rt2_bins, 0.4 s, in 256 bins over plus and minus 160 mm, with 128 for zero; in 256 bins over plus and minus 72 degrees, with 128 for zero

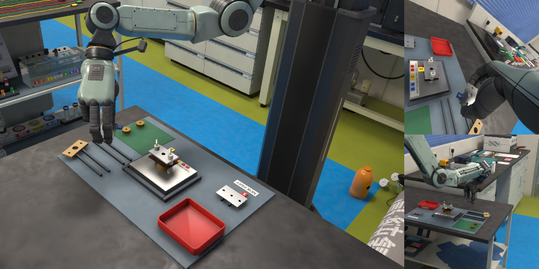R 663 -109 121, -1 1 -100, 70 72 0, 63, tips 19 15 149, 31 97 150, 8 97 150, -14 51 68. Base. Camera 1066 584 641, -61 -57 -56, -71 70 8

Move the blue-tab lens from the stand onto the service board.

0 155 89 81 128 127 94 148 128 128 128 128 128 128 128 128 128 128 128 128 128 128 128
